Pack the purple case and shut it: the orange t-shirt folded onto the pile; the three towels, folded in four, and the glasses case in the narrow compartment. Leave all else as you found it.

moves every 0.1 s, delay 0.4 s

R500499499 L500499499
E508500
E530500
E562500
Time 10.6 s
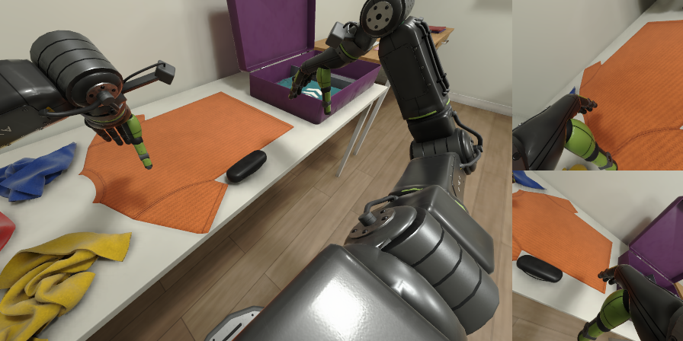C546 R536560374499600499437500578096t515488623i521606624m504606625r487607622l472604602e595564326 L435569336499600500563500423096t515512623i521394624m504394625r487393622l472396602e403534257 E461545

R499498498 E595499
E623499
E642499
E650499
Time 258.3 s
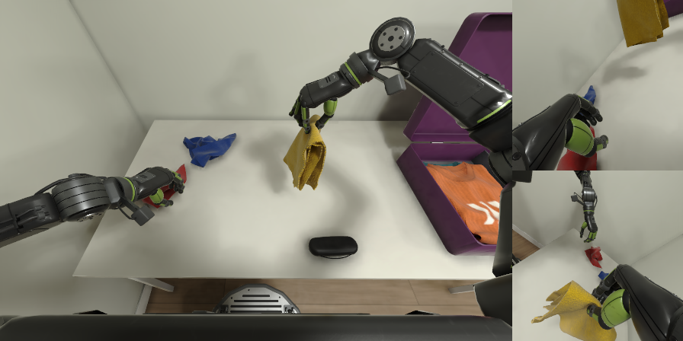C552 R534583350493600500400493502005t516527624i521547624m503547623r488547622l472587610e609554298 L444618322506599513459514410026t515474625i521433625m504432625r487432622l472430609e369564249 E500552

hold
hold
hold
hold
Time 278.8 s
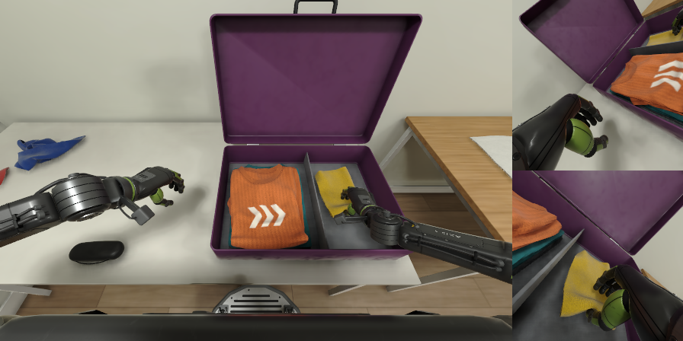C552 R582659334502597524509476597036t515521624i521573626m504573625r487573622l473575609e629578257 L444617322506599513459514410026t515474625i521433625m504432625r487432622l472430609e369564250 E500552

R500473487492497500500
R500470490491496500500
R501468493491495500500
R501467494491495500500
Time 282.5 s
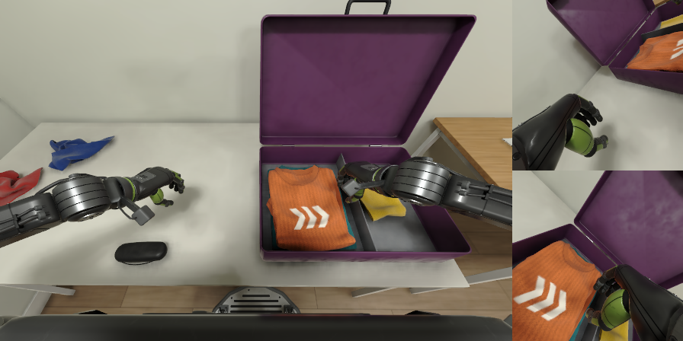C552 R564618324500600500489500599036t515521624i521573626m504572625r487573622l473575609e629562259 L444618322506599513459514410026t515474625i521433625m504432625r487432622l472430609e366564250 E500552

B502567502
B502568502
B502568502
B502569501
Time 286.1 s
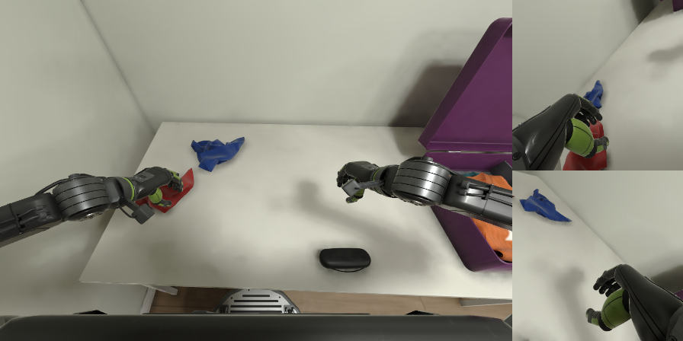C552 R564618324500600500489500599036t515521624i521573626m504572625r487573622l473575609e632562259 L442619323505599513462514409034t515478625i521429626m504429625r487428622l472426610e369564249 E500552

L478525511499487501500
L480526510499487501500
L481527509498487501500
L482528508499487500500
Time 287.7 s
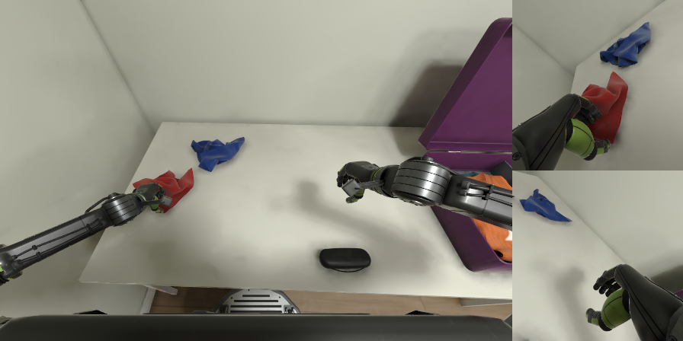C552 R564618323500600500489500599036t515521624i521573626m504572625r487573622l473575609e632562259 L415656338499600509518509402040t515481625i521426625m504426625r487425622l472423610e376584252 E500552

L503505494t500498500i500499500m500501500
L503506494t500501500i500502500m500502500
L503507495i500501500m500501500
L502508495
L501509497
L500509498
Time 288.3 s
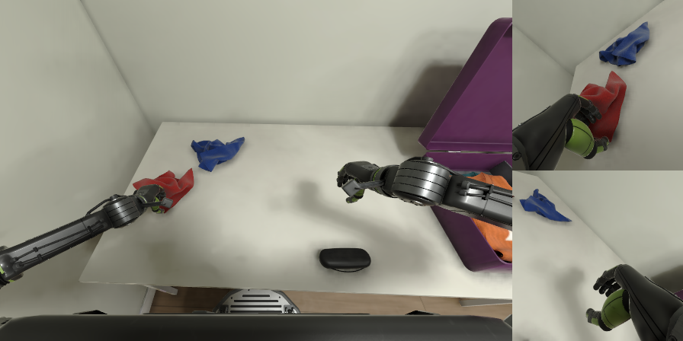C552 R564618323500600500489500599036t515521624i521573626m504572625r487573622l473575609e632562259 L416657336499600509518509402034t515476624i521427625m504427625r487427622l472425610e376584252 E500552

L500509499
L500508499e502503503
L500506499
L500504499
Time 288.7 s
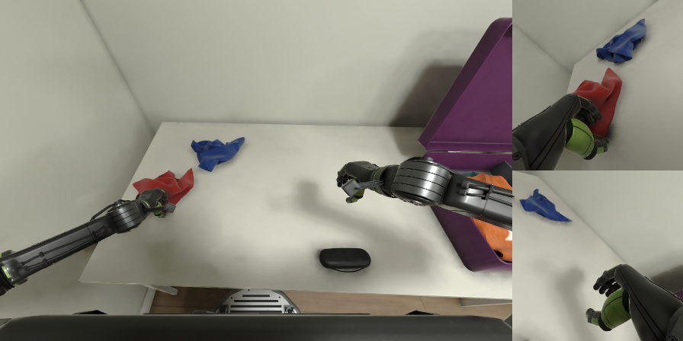C552 R564618324500600500489500599036t515521624i521573626m504572625r487573622l473575609e632562259 L416661335499600509518509402036t515479625i521428625m504428625r487427622l472425610e377587251 E500552

hold
hold
hold
L499504499t501495500i500504500m500505500r500505500l500504500
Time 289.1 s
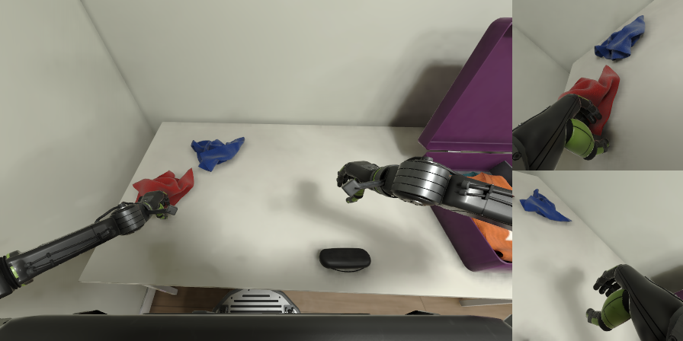C552 R564618324500600500489500599036t515521624i521573626m504572625r487573622l473575609e632562259 L416664335499600509518509402037t515479624i521428625m504428625r487427622l472425610e377588252 E500552

L499505499
Li500504500m500505500r500505500l500504500
Lt501495500i500504500m500505500r500505500l500505500
Lt501495500i500504500m500505500r500505500l500505500
Lt501499500i500504500m500505500r500505500l500505500
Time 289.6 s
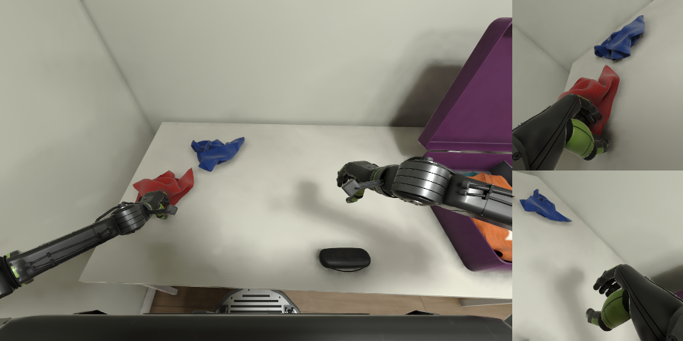C552 R564618324500600500489500599036t515521624i521573626m504572625r487573622l473575609e632562259 L416664335499600509518509402035t514479624i521428625m504429625r487428622l472426610e377588252 E500552

Li500504500m500505500r500505500l500506500
Li500504500m500505500r500505500l500506500
Li500504500m500505500r500506500l500506500
Li500505500m500505500r500506500l500506500
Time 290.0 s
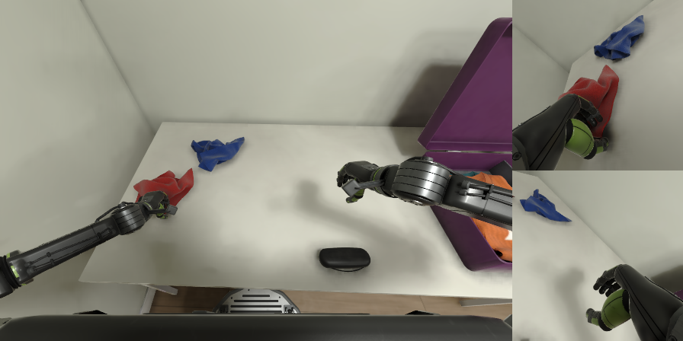C552 R564618324500600500489500599036t515521624i521573626m504572625r487573622l473575609e632562260 L416664335499600509518509402028t514477625i521434625m504435625r487435622l472432610e377588252 E500552

Li500505500m500505500r500506500l501506500
Li500505500m500505500r500506500l501506500
Li500505500m500505500r501506500l500506500
Li500505500m500505500r501506500l500506499
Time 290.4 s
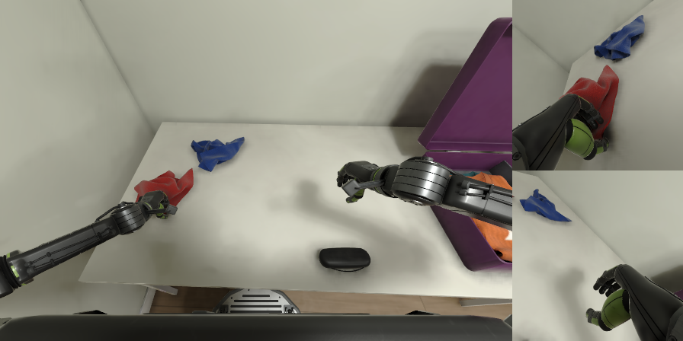C552 R564618324500600500489500599036t515521624i521573626m504572625r487573622l473575609e632562259 L416664335499600509518509402023t514478625i521439625m504441625r487441622l472440610e377588252 E500552

Li500505500m500505500
Li500505500m500505500
Li500505499
Lt502479496i499508497m500504498
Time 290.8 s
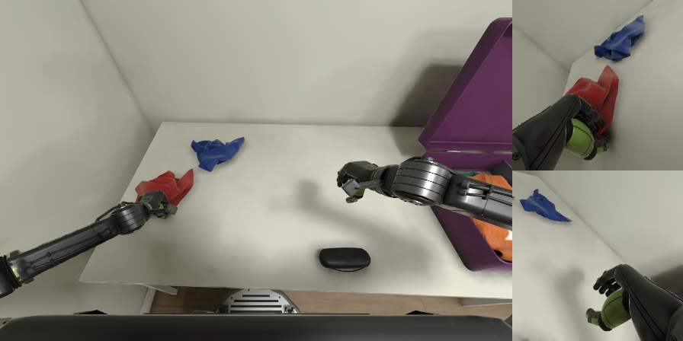C552 R564618324500600500489500599036t515521624i521573626m504572625r487573622l473575609e632562259 L416664335499600509518509402018t514479625i521445625m504447625r487449622l472447610e377588252 E500552

Lt503464489i498514494m501507496
Lt505455481i498519490m501510494
hold
Lt505460481
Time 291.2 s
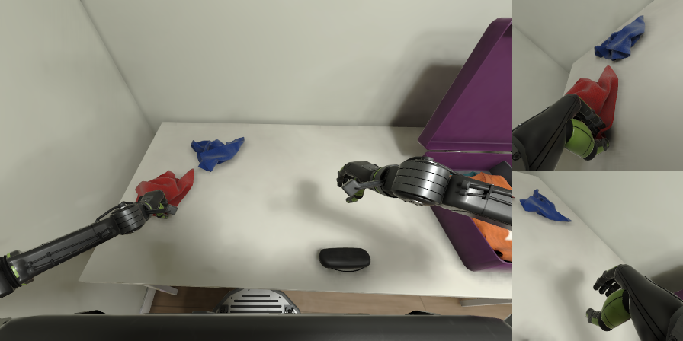C552 R564618324500600500489500599036t515521624i521573626m504572625r487573622l473575609e632562259 L416664336499600509518509402013t515479625i521450626m504452625r488453622l472451609e377588252 E500552

Li497518490
Lt505460481
hold
hold
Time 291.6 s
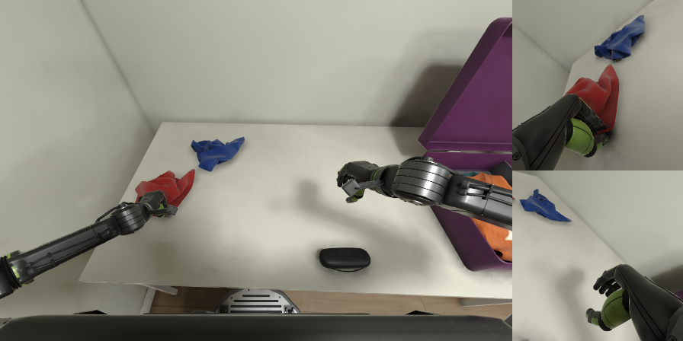C552 R564618324500600500489500599036t515521624i521573626m504572625r487573622l473575609e632562259 L416665335498600509518509402001t515470624i521455624m505453625r488453622l472451609e377588252 E500552

Lt505460481m500511494
hold
hold
Lt505459481
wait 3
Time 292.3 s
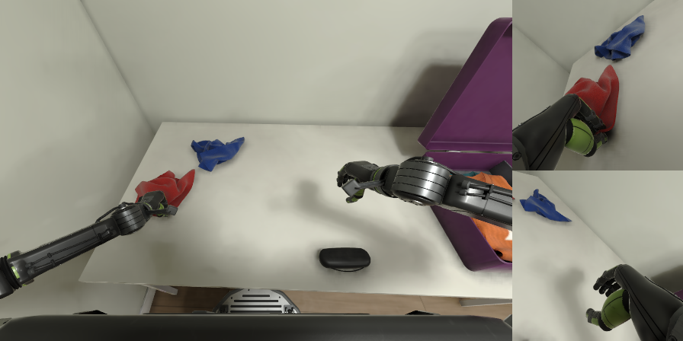C552 R564618324500600500489500599036t515521624i521573626m504572625r487573622l473575609e632562259 L416664335498600509518510402001t515470624i521454624m504453625r488453622l472451609e377588252 E500552

Li497520489
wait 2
L499499499
L499493500
L499485501
L499478501
L500473501
L501471502
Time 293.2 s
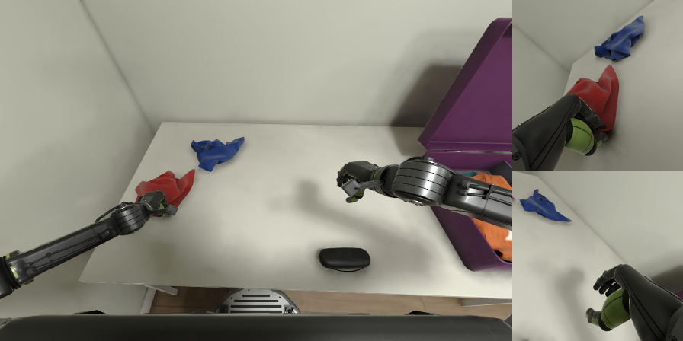C552 R564618324500600500489500599036t515521624i521573626m504572625r487573622l473575609e632562259 L416664335498600509518509402000t515469624i521453624m503453625r488453622l472451609e377588252 E500552

L503471502
L504472502
L504474502
L503476502
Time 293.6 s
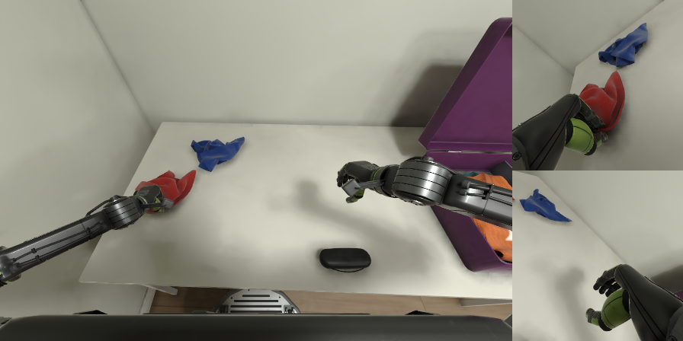C552 R564618323500600500489500599036t515521624i521573626m504572625r487573622l473575609e632562259 L417655336499600509518509402000t515468624i521453624m503453625r488453622l472451609e375584252 E500552

L504481501
L503487500
L501492500
hold
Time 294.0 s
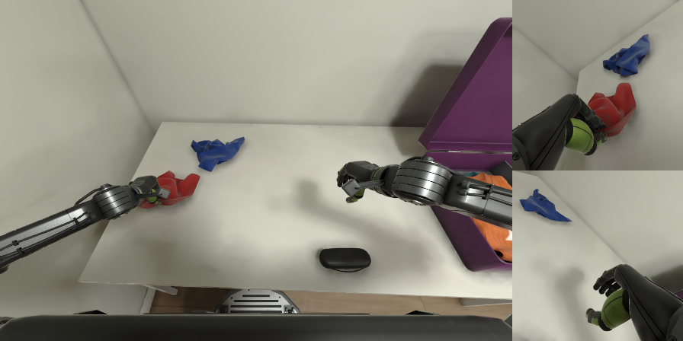C552 R564618323500600500489500599036t515521624i521573626m504572625r487573622l473575609e632562259 L418643337499600509518509402000t515468624i521453624m503453625r488453622l472451609e374579252 E500552

hold
hold
hold
hold
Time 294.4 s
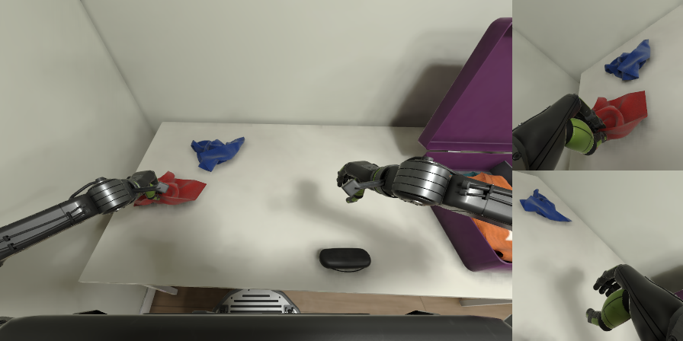C552 R564618323500600500489500599036t515521624i521573626m504572625r487573622l473575609e632562259 L419639337499600509518509402000t515468624i521453624m503453625r488453622l472451609e373577253 E500552

hold
hold
hold
hold
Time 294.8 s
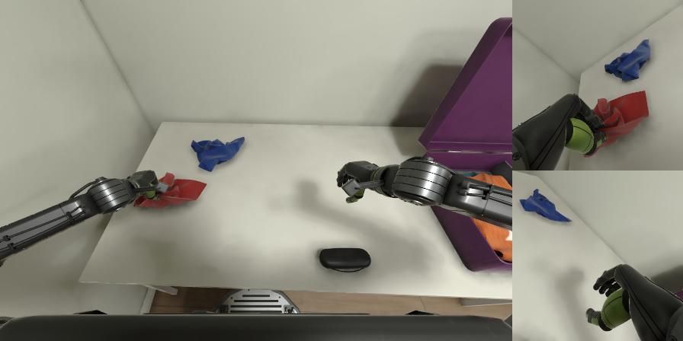C552 R564618323500600500489500599036t515521624i521573626m504572625r487573622l473575609e632562259 L419639337499600509518509402000t515468624i521453624m503453625r488453622l472451609e373577253 E500552

hold
hold
hold
hold
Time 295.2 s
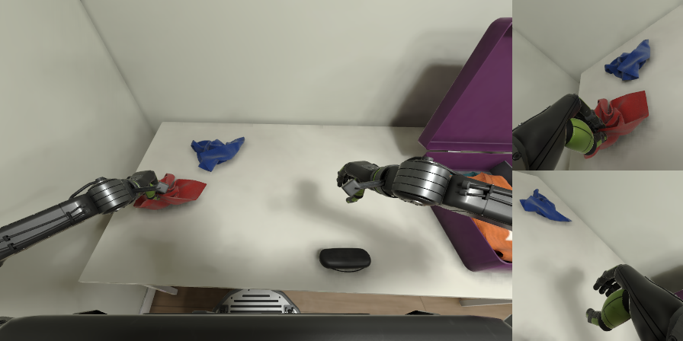C552 R564618323500600500489500599036t515521624i521573626m504572625r487573622l473575609e632562259 L419639337499600509518509402000t515468624i521453624m503453625r488453622l472451609e373577253 E500552

R500500500500500501500t500494500i500506500m500506500r500506500l500506500 L502490499501502500500
R499500501500499503500t500486500i500514500m500514500r500513500l500511500 L505481499503504500500
R498501502500498504500r500512500 L507471499505506500500
R498501503499498505500 L509464498506508500500
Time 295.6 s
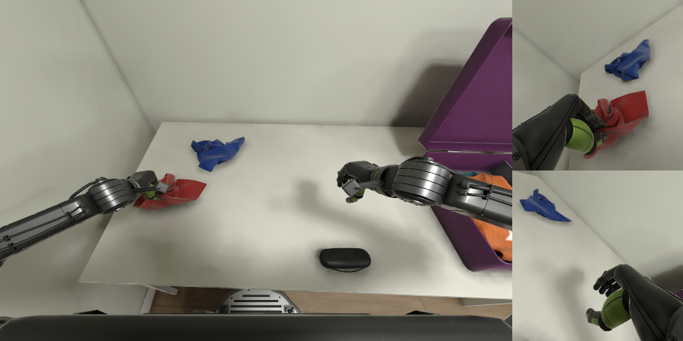C552 R564618323500600500489500599036t515521624i521573626m504572625r487573622l473575609e632562259 L419639337499600509518509402000t515468624i521453624m503453625r488453622l472451609e373577253 E500552

R497502503499498506500 L511458498508509500500
R496502504499498506500l500501500 L513456498508510500500
R495503504499498506500 L514455498508510500500t505461481
R494503505500498507500 L515456498508510500500
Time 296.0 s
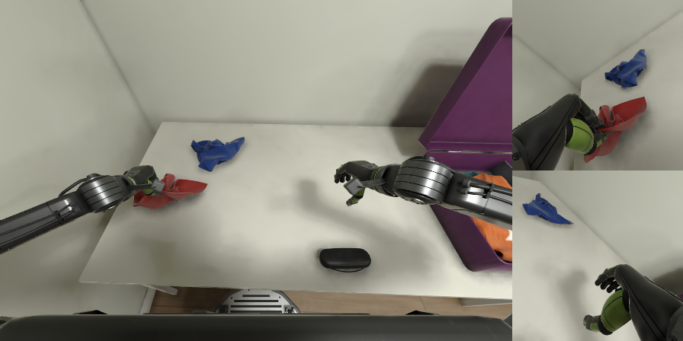C552 R564618324497600500488500599059t515510624i521584626m504584625r487584622l472585609e633562258 L421632337499599513513513402000t515468624i521453625m503453625r488453622l472451609e372574252 E500552

R494503505499498507500l500501500 L516457499509511500500
R494503505499497507500 L517458499508512499500
R493503505499497508500l500501500 L518458500508513497500
R493503504498497509500l500501500 L519459502508514496500
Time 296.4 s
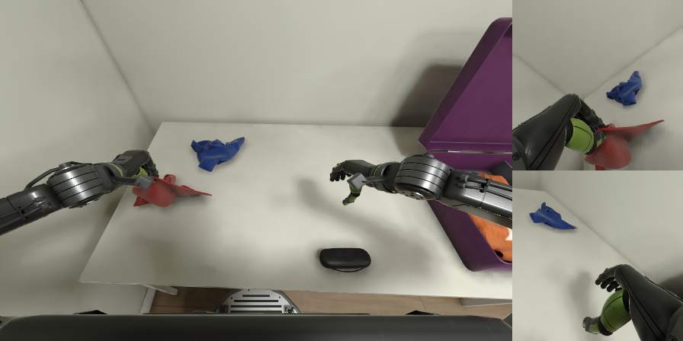C552 R561620327487599497485501599064t515507624i521586626m504586625r487586622l472587609e633562258 L427611337502597526497526403000t515467624i521453625m503452625r488453622l472451609e369565249 E500552

R492504504498497509500 L521459503508514497500
R492504505499497508500 L522460504508514497500
R491504505499497508500 L523461505508514496500
R490504506498498508500 L524461506508514496500e503506515
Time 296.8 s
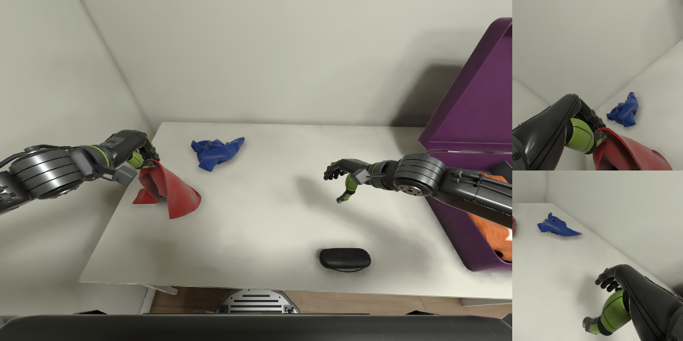C552 R558621329476597495481501598064t515507624i521586626m504586625r487586622l472588609e632563258 L435594338509593536481537409000t516466624i521452625m503452625r488453622l472451609e368558247 E500552

R490505506498498508500 L524461506508514497500
R489505506498497508500 L524461506508514497500
R489505505498497508500 L523462506507513496500
R488504505498497508500 L523461506507513495500
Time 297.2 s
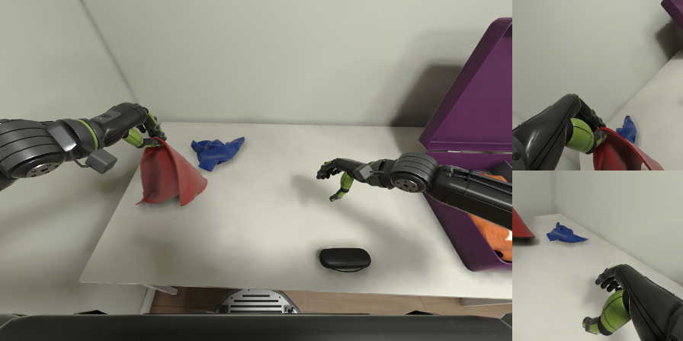C552 R554623331466594492477500597064t515507624i521586626m504586625r487586622l472589609e632565260 L443579340520588543467547418000t516466624i521452625m503452625r488453622l472451609e368558249 E500552

R487505506498497508500 L524461506506514494500
R486505507498497508500 L524462505505514494500
R485505507498497508500 L523462506505513495500
R484505506498497508500 L524462506505513495500
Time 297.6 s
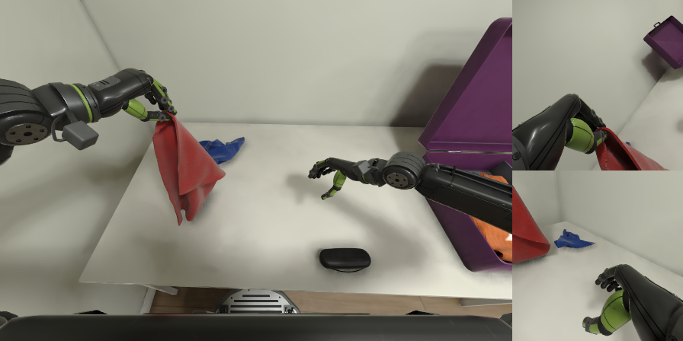C552 R548625334454588487473501596064t515507624i521586626m504586625r487586622l472589609e630567263 L455561343535581547453559434000t516465624i521452625m503452625r488453622l472451609e371563259 E500552

R483506506497497508500 L525462506505513494500
R483506507497497508500 L524463506505513494500
R484505506498497508500 L522466506504512495500
R485505505498498507500 L520469505504511495500
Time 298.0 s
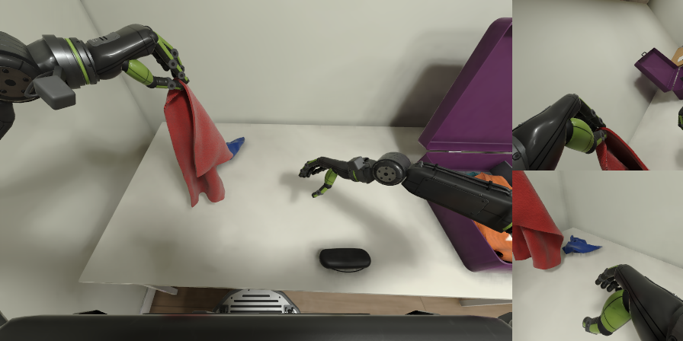C552 R542628337445581481469500595064t515507624i521586626m504586625r487586622l472589609e627572268 L466544346550574545446567449000t516465624i521452625m503452625r488453622l472451609e377566272 E500552

R488504504499499505500 L516476504503508496500
R491502503499499503500 L512482502503506497500
R495500500 L506490500
R498499499
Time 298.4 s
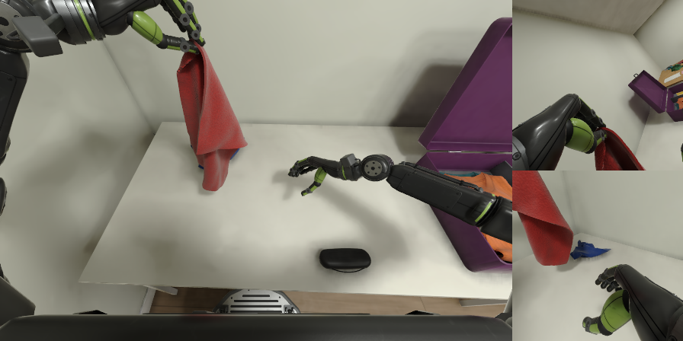C552 R535631340437574476465500594064t515507624i521586626m504586625r487586622l472589609e623578272 L476529349563568538443574464000t516465624i521452625m503452625r488453622l472451609e386566287 E500552

hold
hold
hold
hold
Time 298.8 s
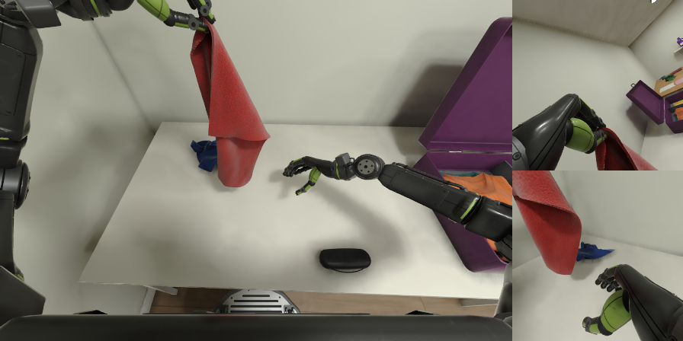C552 R531632341434571474464501593064t515507624i521586626m504586625r487586622l472589609e620581275 L481523350568564535443577470000t516465624i521452625m503452625r488453622l472451609e393565294 E500552

hold
hold
hold
hold
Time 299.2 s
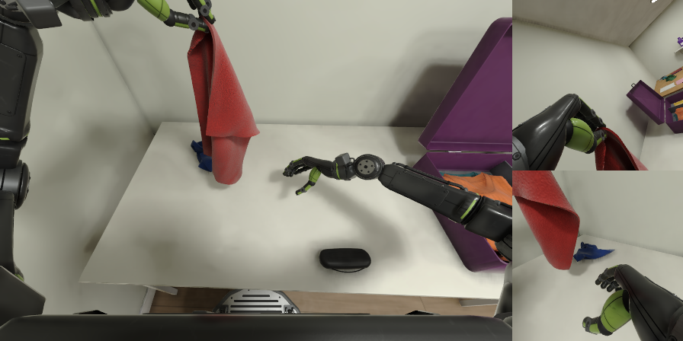C552 R531632341434571474464500593064t515507624i521586626m504586625r487586622l472589609e620581275 L481523350568564536443577470000t516465624i521452625m503452625r488453622l472451609e393565294 E500552

hold
hold
hold
hold
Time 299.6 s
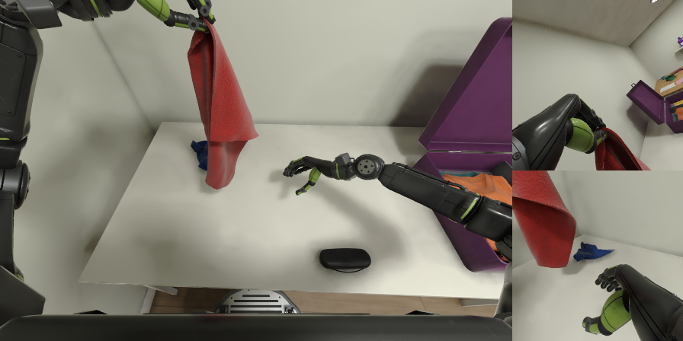C552 R531632341434571474464500593064t515507624i521586626m504586625r487586622l472589609e620581275 L481523350568564536443577470000t516465624i521452625m503452625r488453622l472451609e393565294 E500552

hold
hold
hold
hold
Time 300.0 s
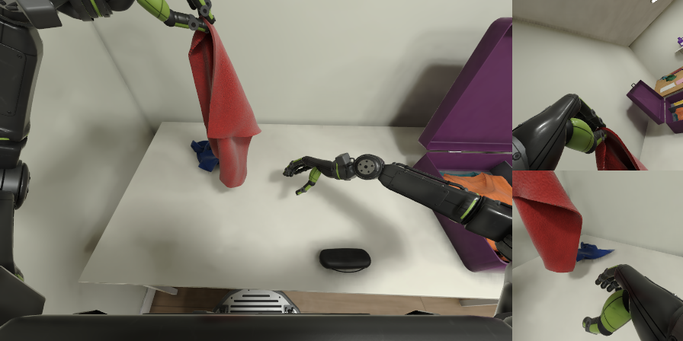C552 R531632341434571474464500593064t515507624i521586626m504586625r487586622l472589609e620581275 L481523350568564536443577470000t516465624i521452625m503452625r488453622l472451609e393565294 E500552

hold
hold
hold
hold
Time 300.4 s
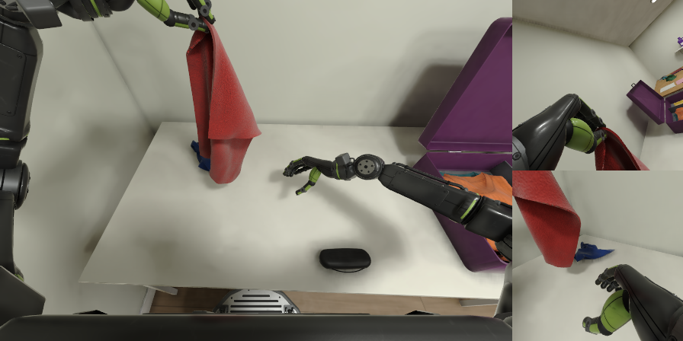C552 R531632341434571474464500593064t515507624i521586626m504586625r487586622l472589609e620581275 L481523350568564536443577470000t516465624i521452625m503452625r488453622l472451609e393565294 E500552

hold
hold
hold
hold
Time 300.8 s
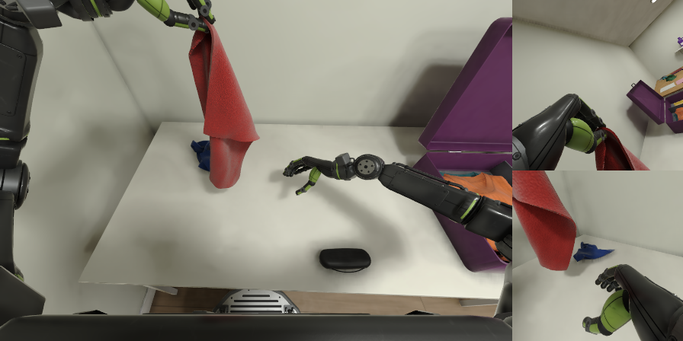C552 R531632341434571474464500593064t515507624i521586626m504586625r487586622l472589609e620581275 L481523350568564536443577470000t516465624i521452625m503452625r488453622l472451609e393565294 E500552

hold
hold
hold
hold
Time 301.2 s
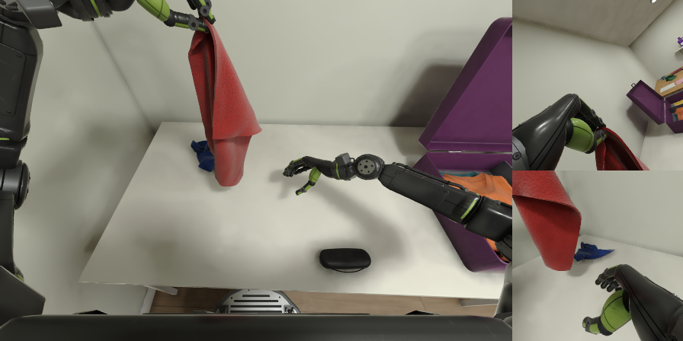C552 R531632341434571474464500593064t515507624i521586626m504586625r487586622l472589609e620581275 L481523350568564536443577470000t516465624i521452625m503452625r488453622l472451609e393565294 E500552

hold
hold
hold
hold
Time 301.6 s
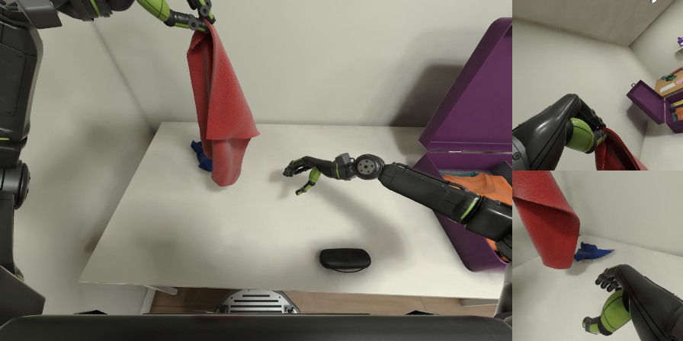C552 R531632341434571474464500593064t515507624i521586626m504586625r487586622l472589609e620581275 L481523350568564536443577470000t516465624i521452625m503452625r488453622l472451609e393565294 E500552

hold
hold
hold
hold
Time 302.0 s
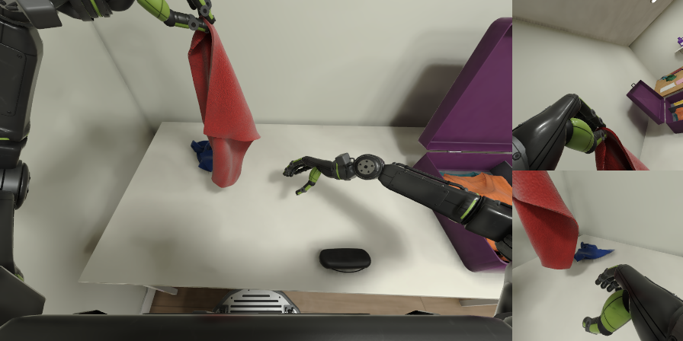C552 R531632341434571474464500593064t515507624i521586626m504586625r487586622l472589609e620581275 L481523350568564536443577470000t516465624i521452625m503452625r488453622l472451609e393565294 E500552

hold
hold
hold
hold
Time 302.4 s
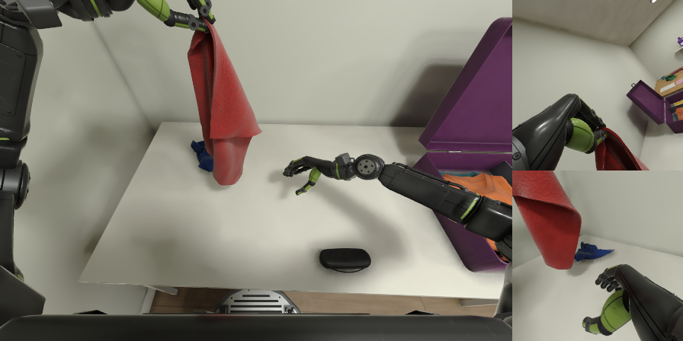C552 R531632341434571474464500593064t515507624i521586626m504586625r487586622l472589609e620581275 L481523350568564536443577470000t516465624i521452625m503452625r488453622l472451609e393565294 E500552

hold
hold
hold
hold
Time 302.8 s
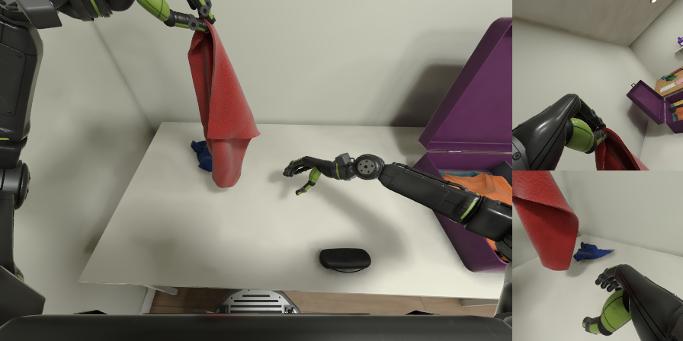C552 R531632341434571474464500593064t515507624i521586626m504586625r487586622l472589609e620581275 L481523350568564536443577470000t516465624i521452625m503452625r488453622l472451609e393565294 E500552

hold
hold
hold
hold
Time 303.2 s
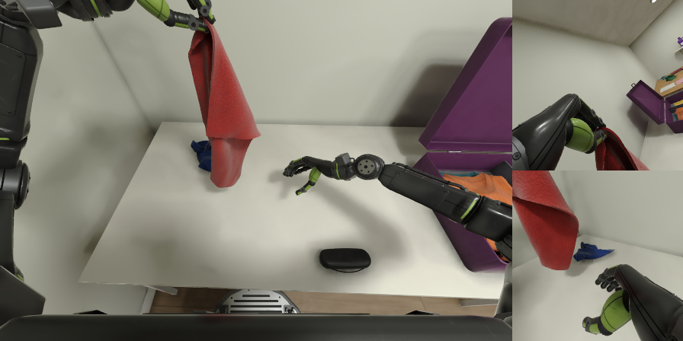C552 R531632341434571474464500593064t515507624i521586626m504586625r487586622l472589609e620581275 L481523350568564536443577470000t516465624i521452625m503452625r488453622l472451609e393565294 E500552

hold
hold
hold
hold
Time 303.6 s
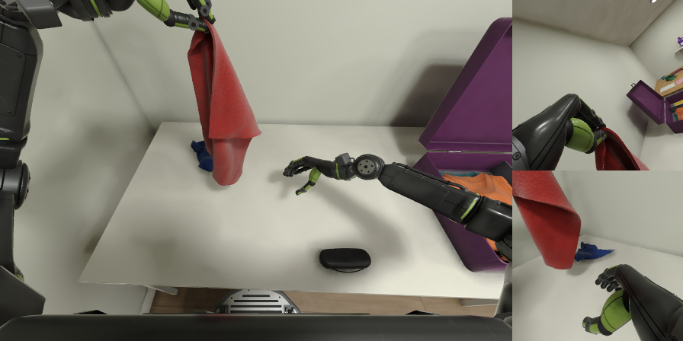C552 R531632341434571474464500593064t515507624i521586626m504586625r487586622l472589609e620581275 L481523350568564536443577470000t516465624i521452625m503452625r488453622l472451609e393565294 E500552

hold
hold
hold
hold
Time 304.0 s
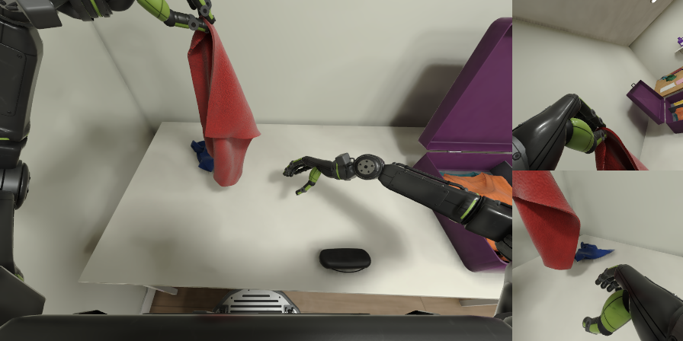C552 R531632341434571474464500593064t515507624i521586626m504586625r487586622l472589609e620581275 L481523350568564536443577470000t516465624i521452625m503452625r488453622l472451609e393565294 E500552

hold
hold
hold
hold
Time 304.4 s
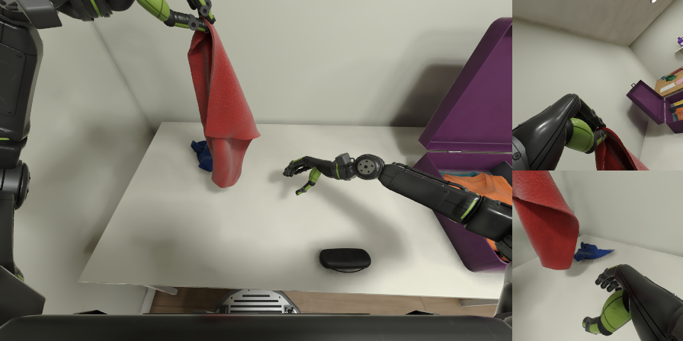C552 R531632341434571474464500593064t515507624i521586626m504586625r487586622l472589609e620581275 L481523350568564536443577470000t516465624i521452625m503452625r488453622l472451609e393565294 E500552

hold
hold
hold
hold
